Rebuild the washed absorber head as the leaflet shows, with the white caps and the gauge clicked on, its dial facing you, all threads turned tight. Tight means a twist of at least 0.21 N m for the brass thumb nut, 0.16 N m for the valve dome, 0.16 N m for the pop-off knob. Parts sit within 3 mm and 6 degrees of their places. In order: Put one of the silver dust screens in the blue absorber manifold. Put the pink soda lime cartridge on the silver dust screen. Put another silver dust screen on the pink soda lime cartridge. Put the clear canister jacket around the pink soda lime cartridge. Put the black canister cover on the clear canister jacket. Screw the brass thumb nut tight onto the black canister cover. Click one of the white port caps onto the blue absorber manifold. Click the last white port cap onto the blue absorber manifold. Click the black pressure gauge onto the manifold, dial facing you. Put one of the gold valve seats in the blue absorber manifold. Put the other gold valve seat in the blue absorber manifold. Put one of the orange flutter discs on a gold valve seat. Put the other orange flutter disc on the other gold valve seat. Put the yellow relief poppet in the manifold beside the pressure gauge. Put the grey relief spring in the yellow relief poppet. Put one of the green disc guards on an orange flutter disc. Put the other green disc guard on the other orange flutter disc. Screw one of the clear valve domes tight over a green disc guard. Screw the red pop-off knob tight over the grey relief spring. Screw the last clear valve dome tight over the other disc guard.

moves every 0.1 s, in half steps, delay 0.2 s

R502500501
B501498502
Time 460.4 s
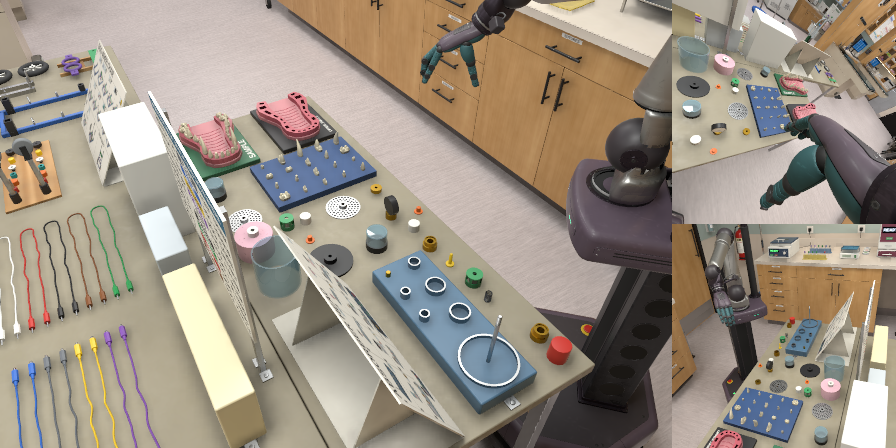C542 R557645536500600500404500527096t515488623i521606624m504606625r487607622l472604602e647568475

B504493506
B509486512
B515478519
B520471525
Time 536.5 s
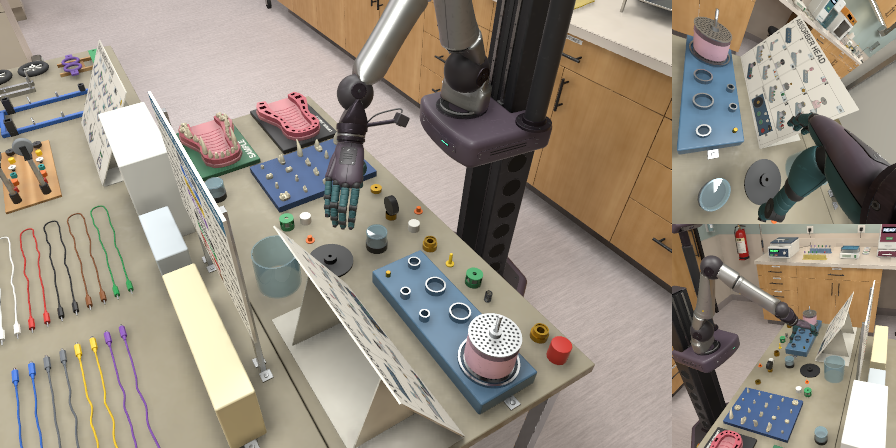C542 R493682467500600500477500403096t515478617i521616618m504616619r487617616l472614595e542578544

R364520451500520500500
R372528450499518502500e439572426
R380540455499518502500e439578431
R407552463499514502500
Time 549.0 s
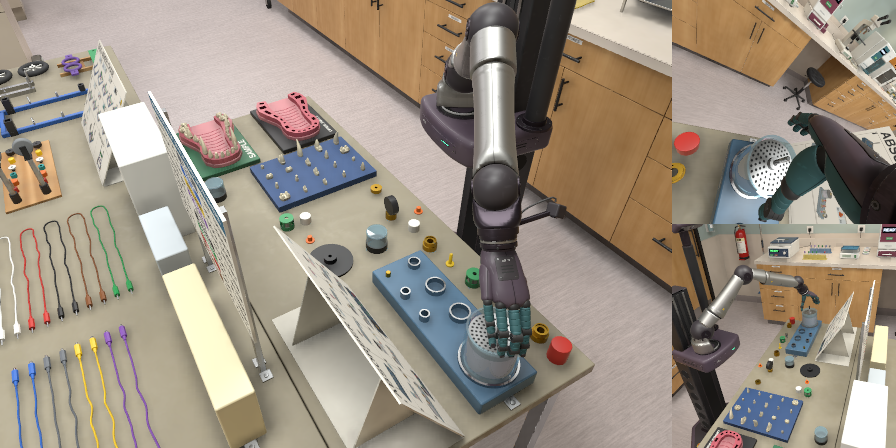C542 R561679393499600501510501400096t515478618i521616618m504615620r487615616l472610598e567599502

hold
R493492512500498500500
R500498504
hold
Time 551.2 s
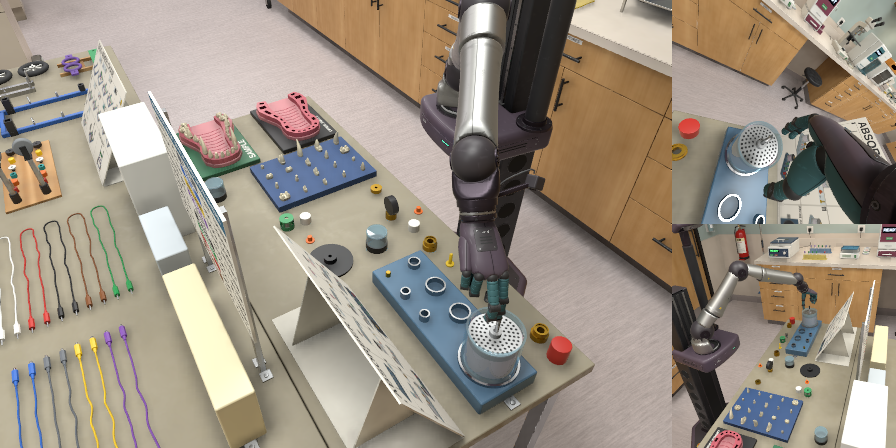C542 R552678402499600501511501401074t515504624i523593625m506594625r490540566l478539560e562592509

R408542593t500508500i500488500m500488500
R406542596500496500500t500507500i500499500m500499500
R406542598t500503500i500497500m500497500
R406544598498496499500t500503500i500497500m500497500
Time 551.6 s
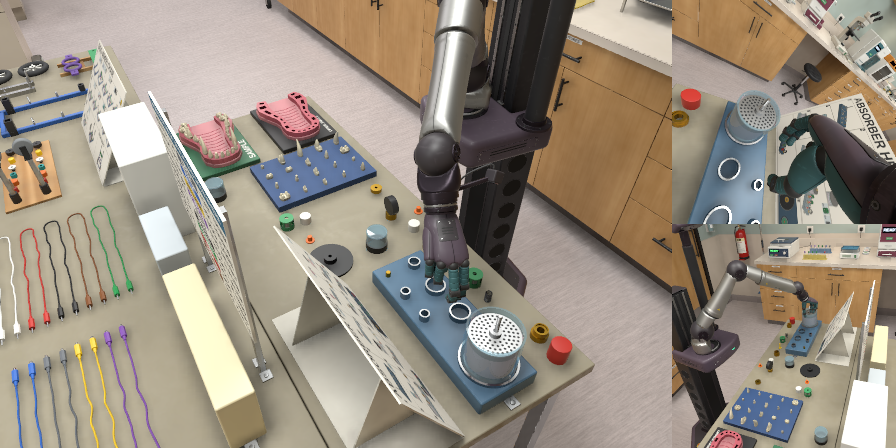C542 R538684416499600501511501401050t515515624i523580625m506581625r490540566l478539560e551588517

R404544598t500508499i500493499m500493499r500500497l501501498e424500552
R403544599t500502500i500499500m500499500r499500500l501500500
R404544598500498500500t500497500r500500501
R404544598501496498500t500495501l500500501
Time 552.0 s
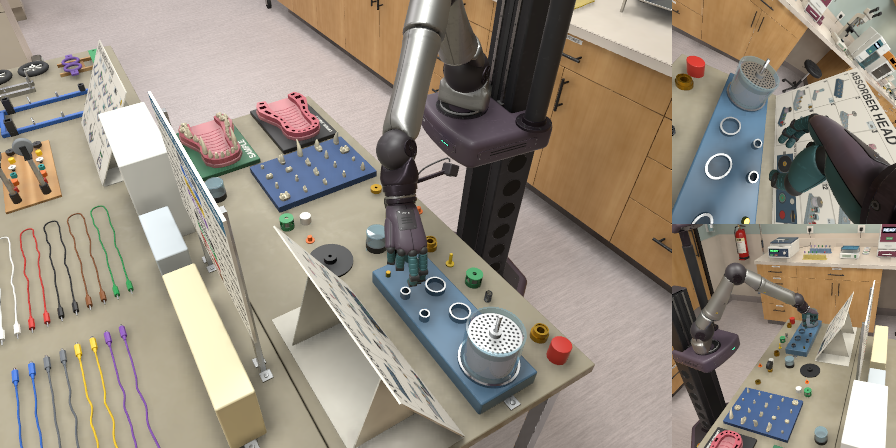C542 R522692431499600500513500401040t515521624i523576625m506576624r490540564l479539559e539588526

R404544598
R404544598
R404544598500498500500
R404544598
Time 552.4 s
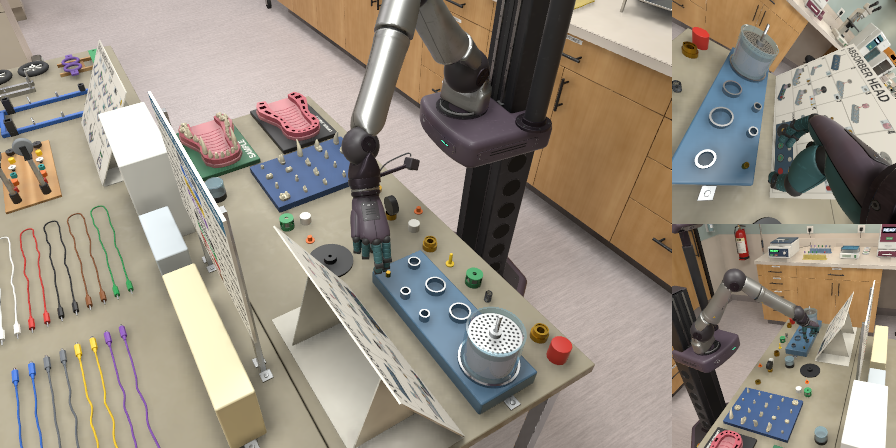C542 R506699446500600500515500401047t515516625i523577625m506578625r490540566l479539560e526590535

R404546596500496500500e436530552
R410552592e439536547
R421558581e441542541
R444560560e448544529
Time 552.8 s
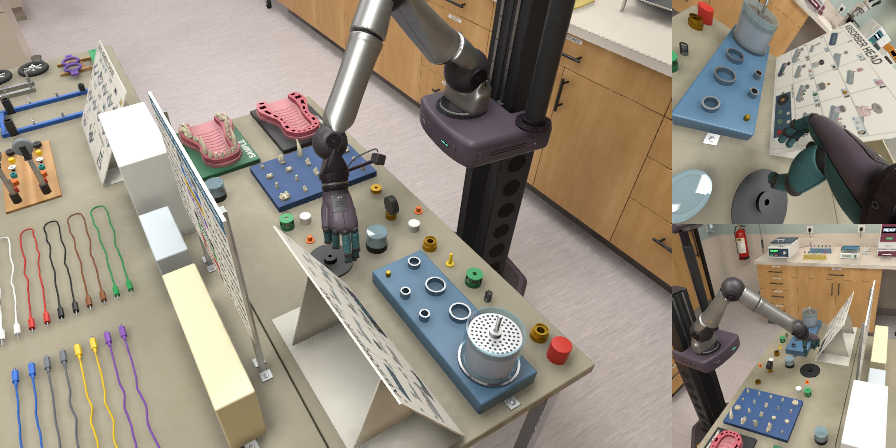C542 R489708463500600500517500401047t515516625i523577625m506578625r490540566l479539560e516595544

R466556536e459540516
R486538518e474528505
Re487516501
hold
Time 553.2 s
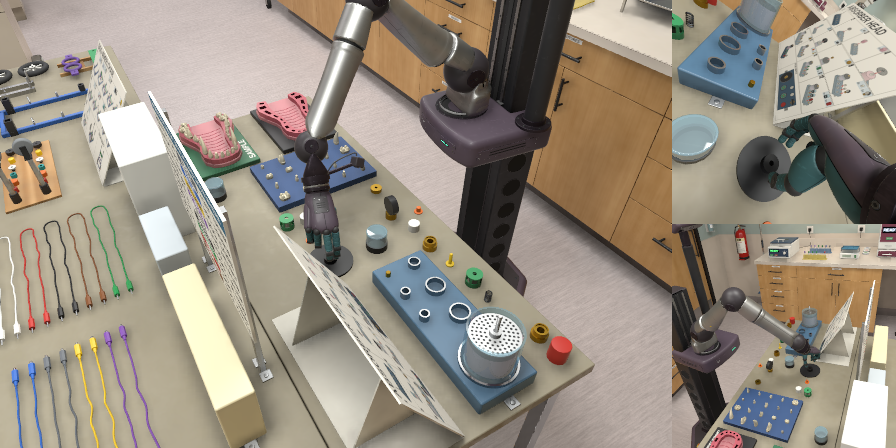C542 R483716469500600500517500401047t515516625i523577625m506578625r490540566l479539560e508601548

hold
hold
R499508502
R499518502497498501500
R499528502
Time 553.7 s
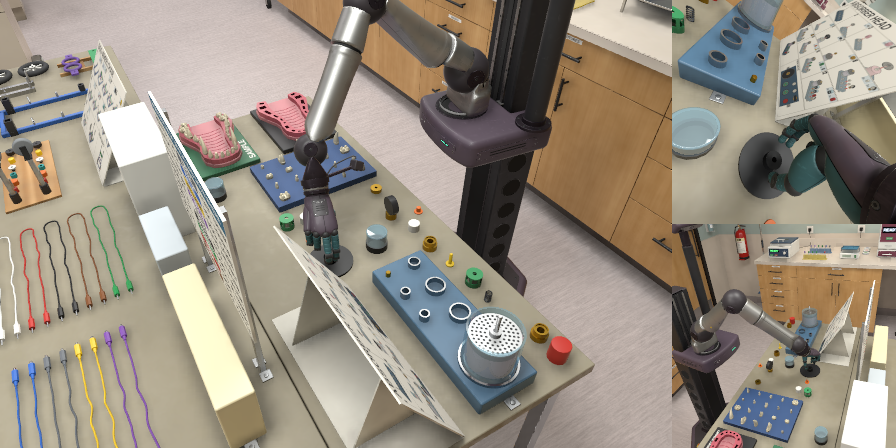C542 R483717469500600500517500401047t515516625i523577625m506578625r490540566l479539560e508602548

R501530503
R501522503500500500500
hold
hold
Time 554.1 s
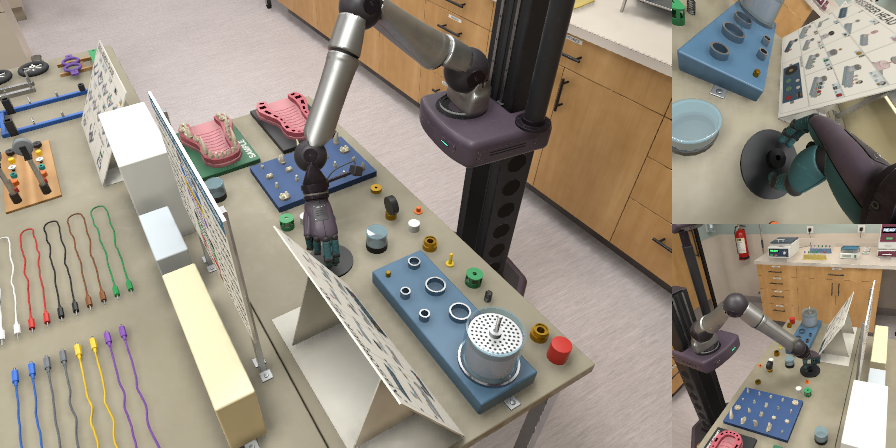C542 R483722469500600500518500402047t515516625i523577625m506578625r490540566l479539560e505605548

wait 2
R502502501t500506500i500495500m500495500
R502504501
R502504501t500506500i500495500m500496500
Rt500505500i500495500m500496500
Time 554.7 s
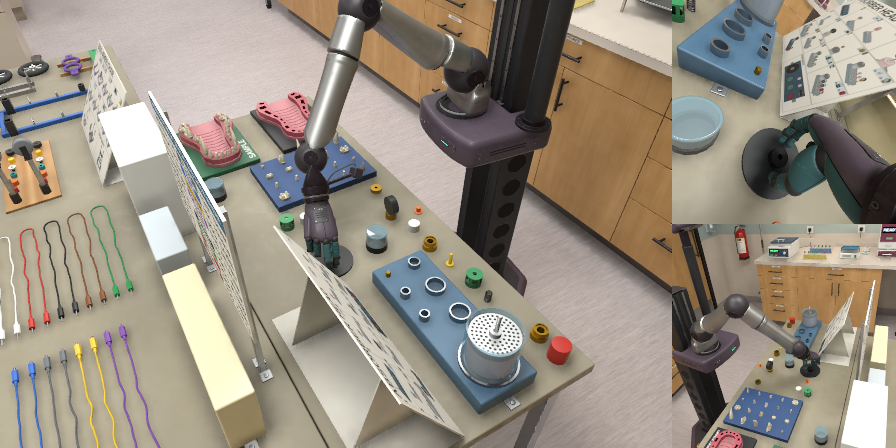C542 R483723469500600500517500402039t515520625i523574625m506574625r490540566l479539560e504606548

R501500503t500504500i500495500m500496500
Rt500505500i500495500m500496500
Rt500505500i500495500m500496500
Rt500501500i500495500m500496500
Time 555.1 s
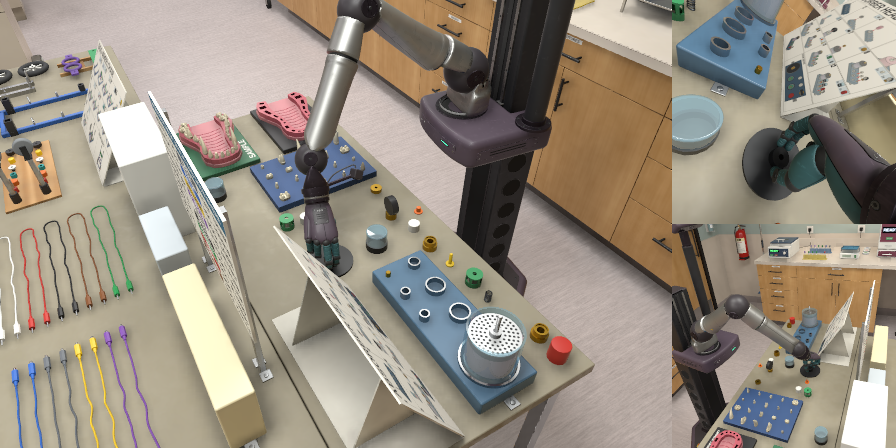C542 R483723469500600500517500402030t515524625i523568625m506570625r490540566l479539560e504606548

Ri500500499m500496501
Ri500501499m500495500
R501494503t500506499i500497500m500499500
R501490503t501513497i499493499m500497498r500500498l500500498
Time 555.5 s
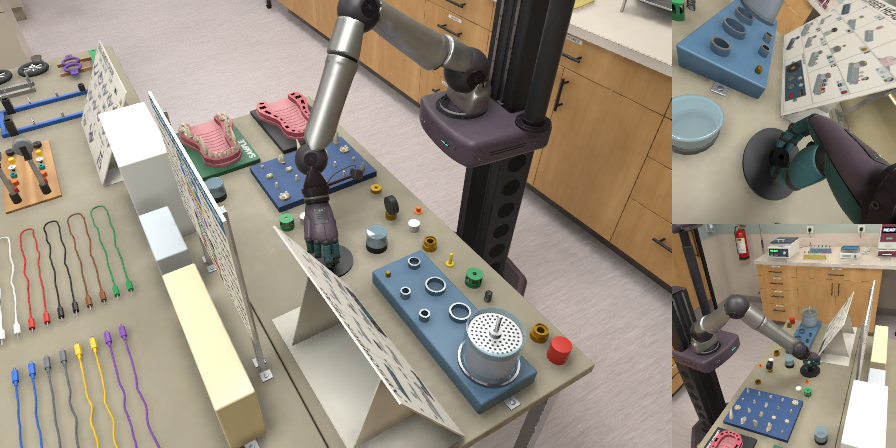C542 R483723469500600500517500402027t515525625i524567625m506566626r490540566l479539560e504606548

R501482503r500500497
R501476503t501513496i499493498m500495497r500500497l501500497
R502472501t501513497m500494498r500500497
R502472501r500500497l501501497
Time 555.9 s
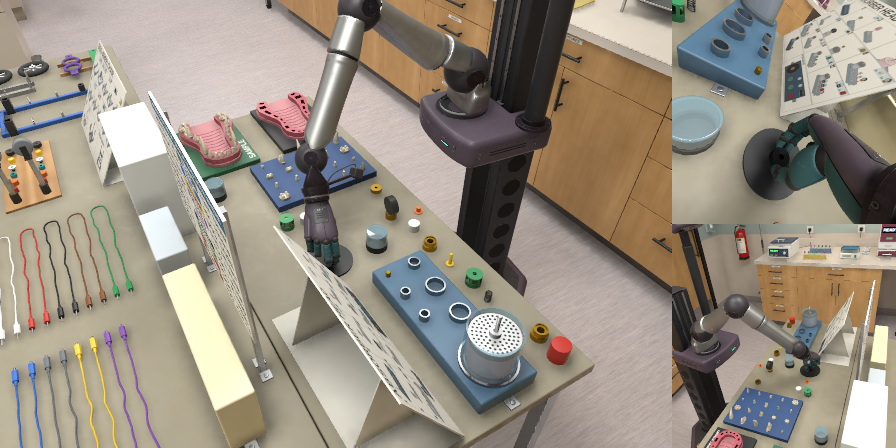C542 R483722469500600500517500402024t515527625i524566625m506566625r490540564l479539558e505605548

R502478501t501515496i499492498m500493498r500500497
Rt501517495i499491497r500500497l500500498
Rt501518495m499492497r500500497l500500498
Rl500500498
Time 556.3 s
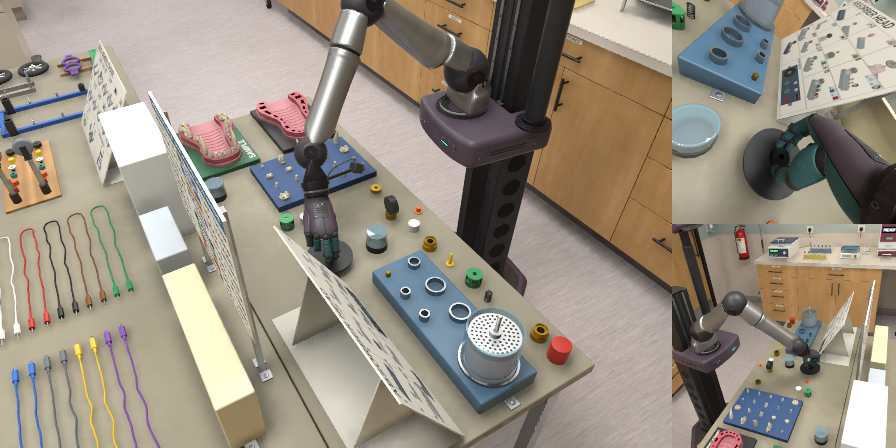C542 R483718469500600500517500402024t515527624i524565625m507566625r491540560l479540555e507603548

Ri498491498r499501498l500501498
hold
R501486503
R501462503r500502499l500501499e520476497
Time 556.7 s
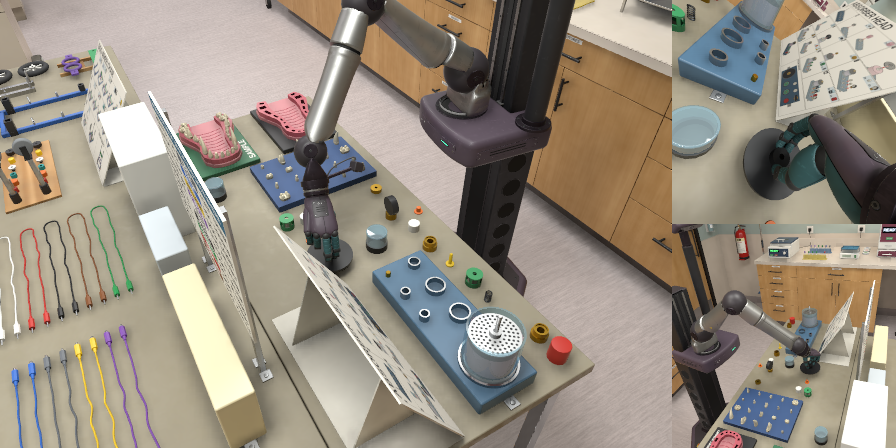C542 R483718469500600500517500402023t515527624i524565625m506566625r490541557l479540552e507603548

R501430503e536458501
R501398503e552442505
R505376498500498500500e564434508
R512362492e571434506
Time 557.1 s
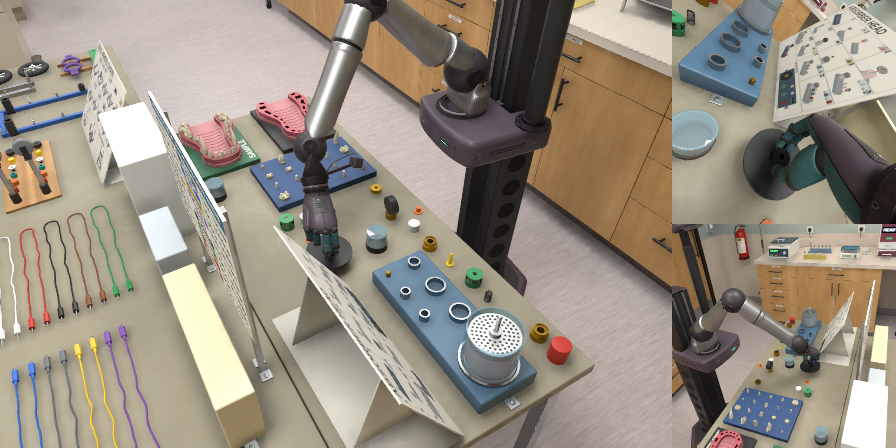C542 R483711469500600500517500402023t515527624i523565626m506566625r490542556l478542551e512597549

R530366473501496498500e572440498
R551382451e567450488
R575410430499496497500e560464474
R592440414
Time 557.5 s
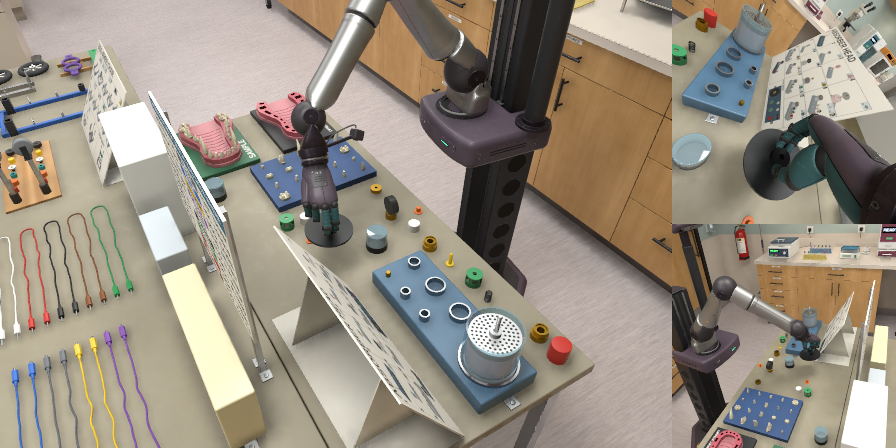C542 R485690467500600500519500402023t515527624i523565626m506566625r490542556l478542551e523587549

R600462404498496499500
R604474399
R607480398500496500500
R607482398
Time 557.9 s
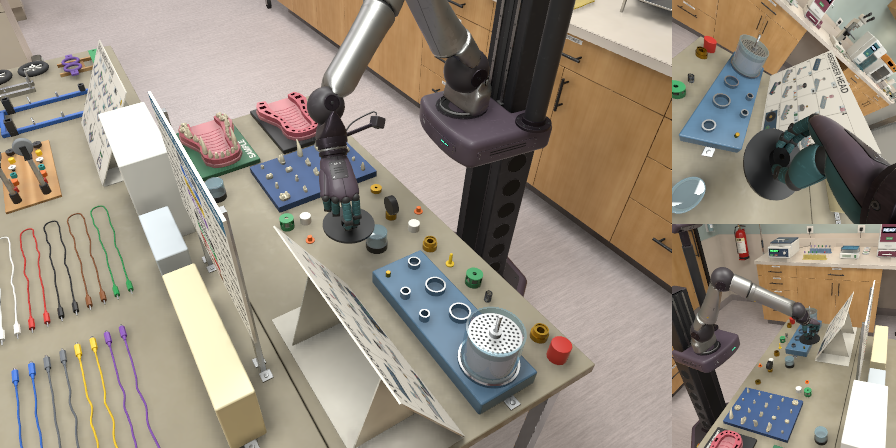C542 R501680450501600500521499402023t515527624i523565626m506566625r490542556l478542551e531584543

R607484398498496499500
R607484398498496499500
R607484398498496499500
R607482398
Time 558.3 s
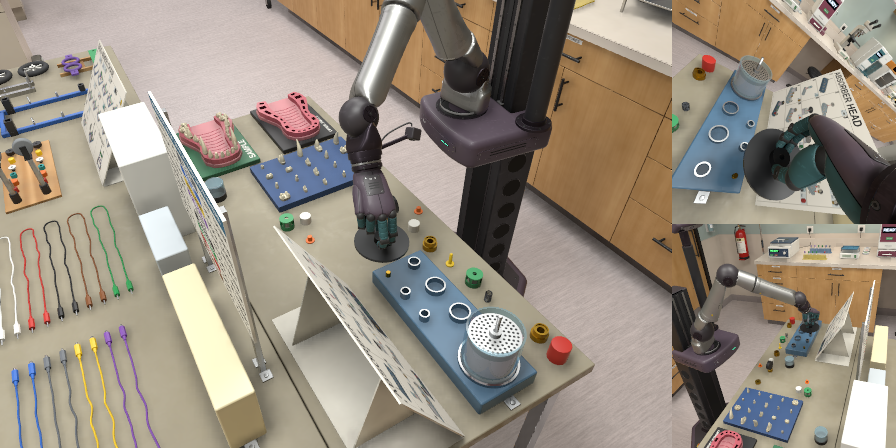C542 R516678436501600500522499403023t515527624i523565626m506566625r490542556l478542551e536585533

R607482398498498499500
R607482398498496499500
R607482398
R607482398
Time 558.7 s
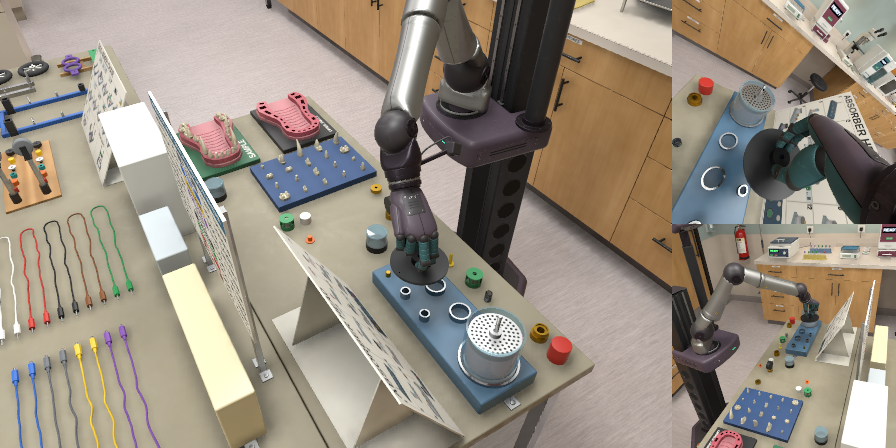C542 R533676419502600499524499403023t515527624i523565626m506566625r490542556l478542551e543588522

R605486402498498499500
R602490405i499490497
R587502420498498499500
R564518441
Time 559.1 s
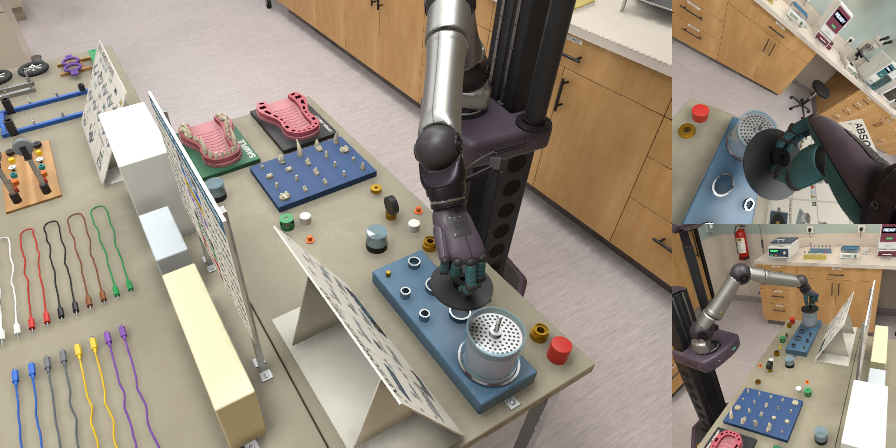C542 R552673400502600499526499403023t515527624i524565626m506566625r490542556l478542551e551595510

R539524466e525534463
hold
hold
hold
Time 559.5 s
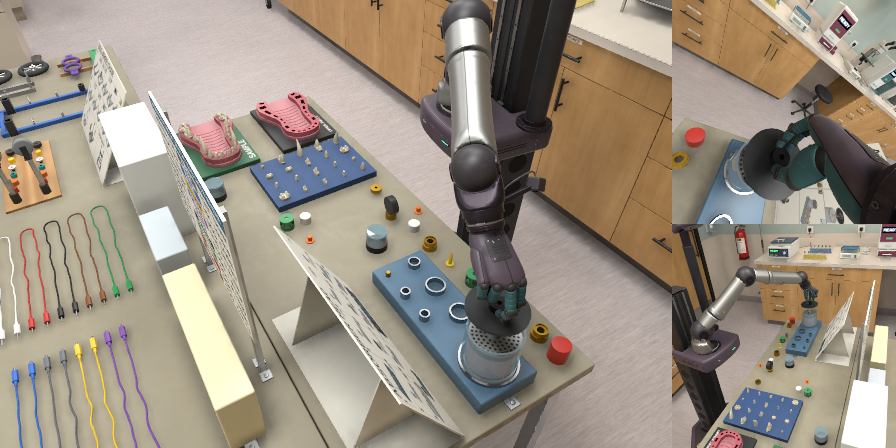C542 R560677392502600499526499404023t515527624i524565625m506566625r490542556l478542551e556600503

R501498503
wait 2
R501498503501500498500
R500500504501500496500
R500502504
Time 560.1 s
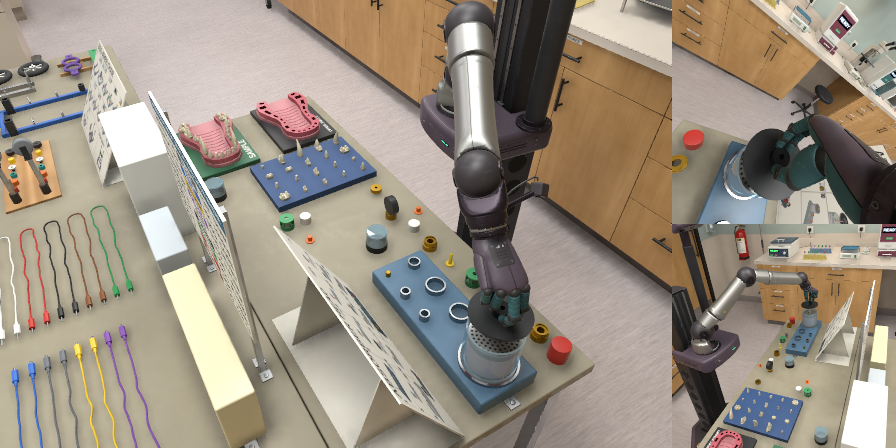C542 R561677391502600499526498404023t515527624i524565625m506566625r490542556l478542551e556601503

R501504503
R503506503
R503506503
R501506503t502517496i498490497
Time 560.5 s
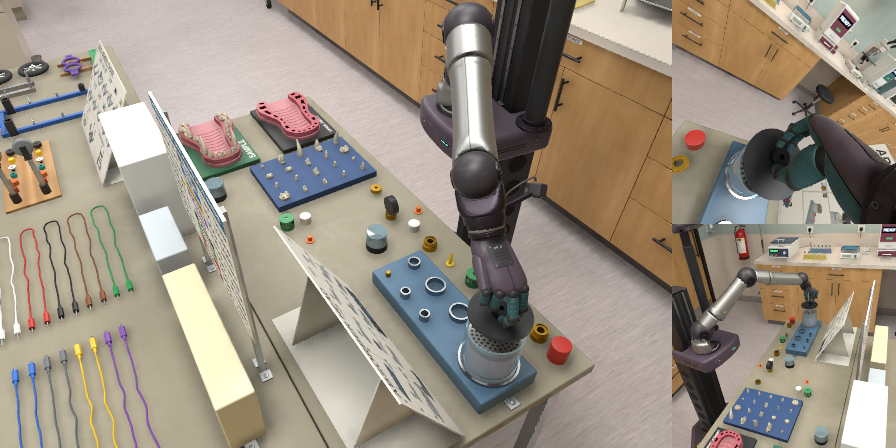C542 R561678392504600500526498404023t515527624i524565625m506566625r490542556l478542551e556601503

R501506503
hold
hold
hold
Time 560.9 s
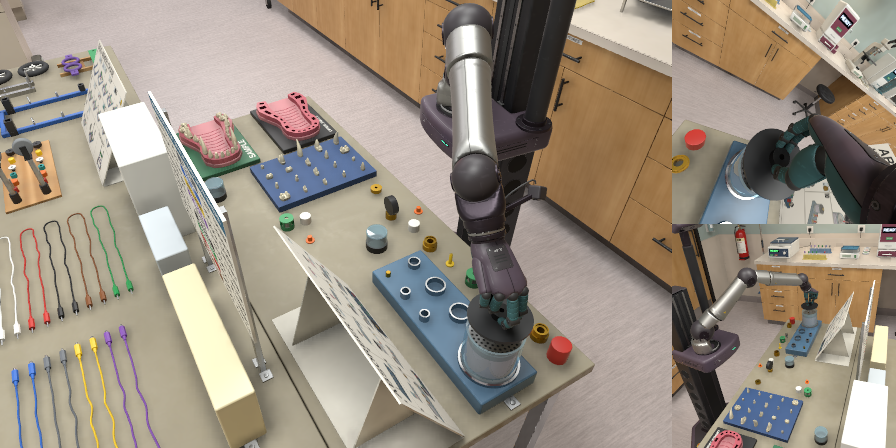C542 R561679392504600499526498404023t515527625i523565625m506566625r490542556l478542551e556602502

hold
R501506503
R501514503
R501524503
R501526503
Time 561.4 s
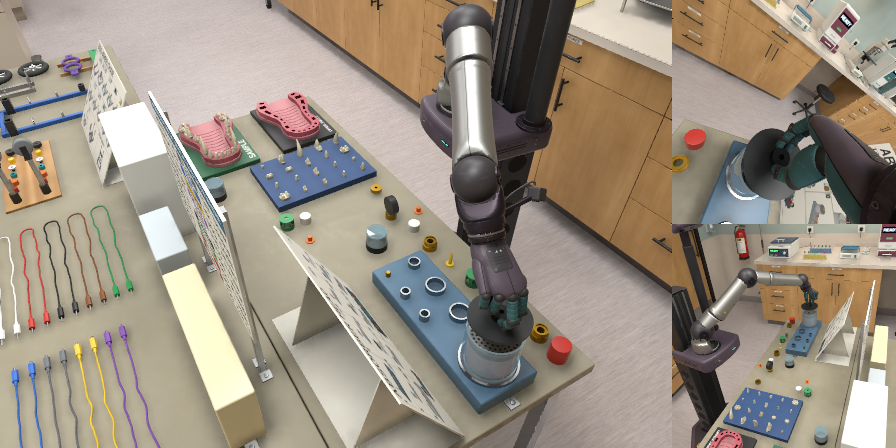C542 R561680392504600499526498404023t515527625i523565625m506566625r490542556l478542551e555602502

R501528503
R501528503
R500526504
R501520503
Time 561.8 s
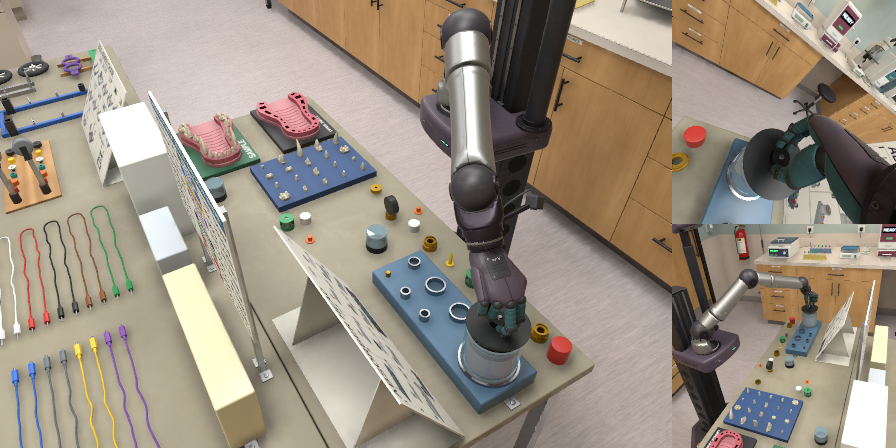C542 R561686392504600500526499404023t515527625i523565625m506566625r490542556l478542551e555604501

R501512503
hold
hold
hold
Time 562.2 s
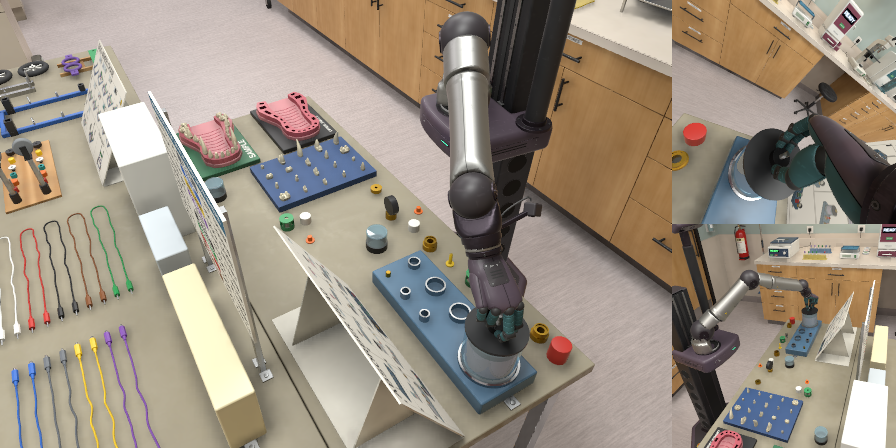C542 R561688391504600499526498404023t515527625i523565625m506566625r490542556l478542551e554605500

Rt501509498i499494498m500496498
R500496504t500499500i500499500m500499500
Rt500498500i500502500m500502500
R501492503t500496500i500504500m500504500
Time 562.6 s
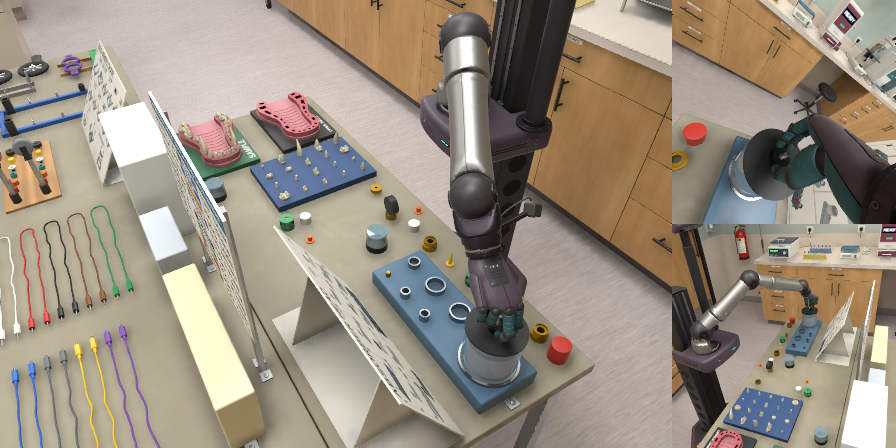C542 R561688392504600499526498404025t515526625i523565625m506566625r490542556l478542551e554605500

R501474503t500491500i500511500m500511500r500499502l500499501
R500448504t500490499i500512500m500510500r500497503l501497503
R499420514500498500500t500494500i500507500r500499506l501498505
R493406529500496500500t500498500m501502500r500499504l500499503
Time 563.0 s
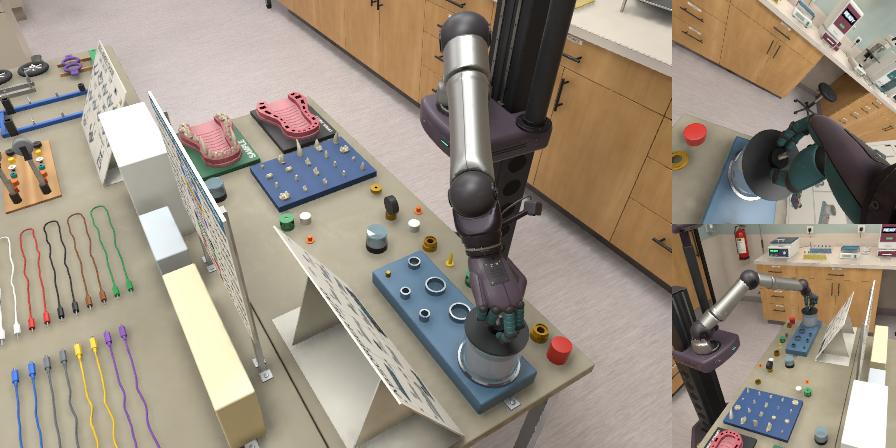C542 R561685392504600500526499404043t515518625i523576626m506576625r490541558l478540552e555604501

R481430565500492500500r500500503l500500502
R468466603500490500500r500500502l500500502
R460502630500488500500r500500502
R457518642500486500500r500500502l501500502
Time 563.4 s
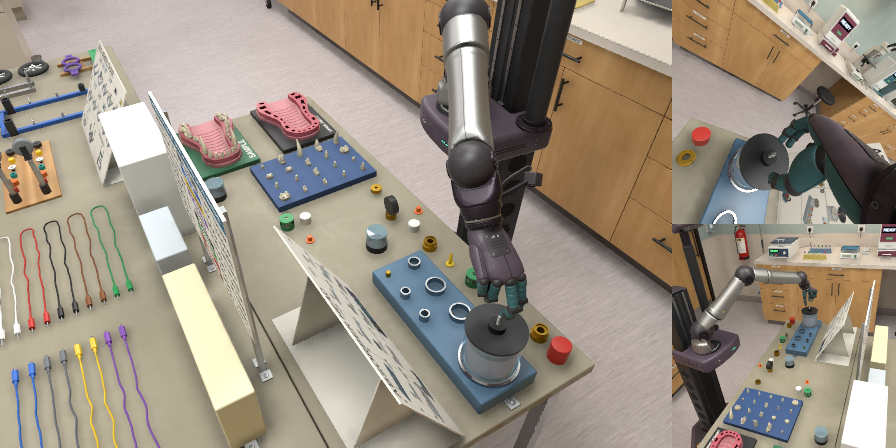C542 R558674400504600499530498404047t515515625i523578626m507578625r490540563l478539556e553595509

R457526642500484500500r500500502e456448590
R457530642501482503500r500500502l500500502
R457530642501482503500
R456530644501482503500l500500501
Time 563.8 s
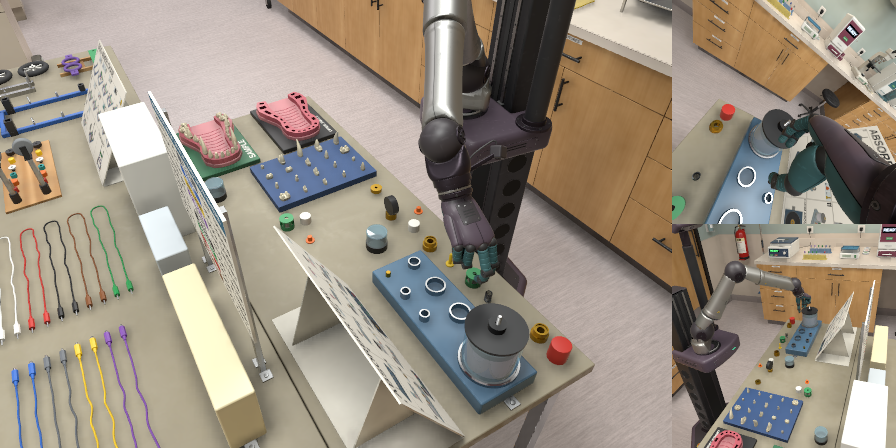C542 R551677422504600499537498407047t515515625i523578626m507578625r490540565l479539559e545585525

R456530644500482500500
R456528644500482500500
R457530642502482501500
R455528641502482501500
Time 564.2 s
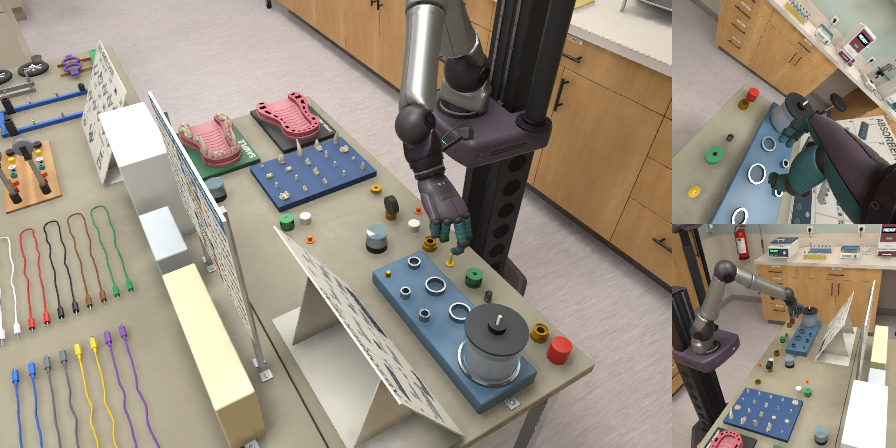C542 R543682445503600500546498411047t515515625i523578626m507578625r490540566l479539560e539581539

R455530641502482501500
R457530642500482500500e493488572
R457530642499482502500e497488568
R457530642499482502500
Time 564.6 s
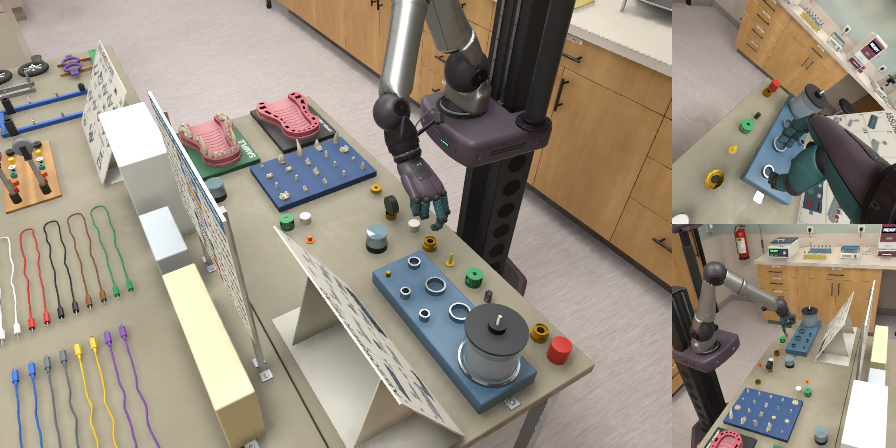C542 R536687467502600500555499416047t515515625i523578626m507578625r490540566l479539560e535578553

R457530642501482503500
R454530643502482501500
R456530644502482501500
R457530642500482500500
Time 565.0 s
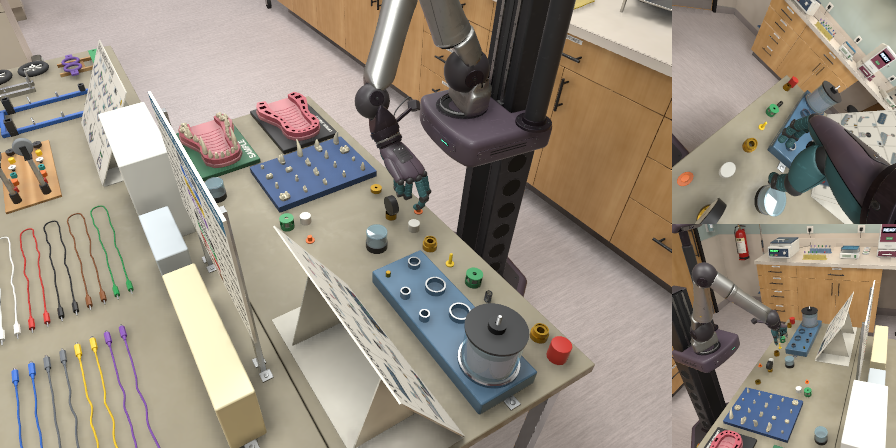C542 R529692490501600500563499422047t515515625i523578626m507578625r490540566l479539560e535577563

R457530642500482500500
R457530642502484501500
R456538640501484503500
R459550632501484503500
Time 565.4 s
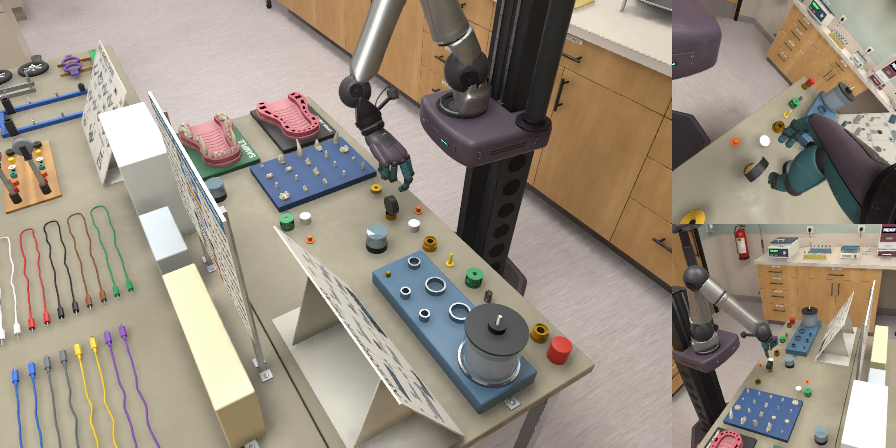C542 R521697513501600500570499429047t515515625i523578626m507578625r490540566l479539560e534577572

R466570613502484501500e448534533
R473588590502486501500e430548526
R484588556502490501500e425552516
R492578531e434548509
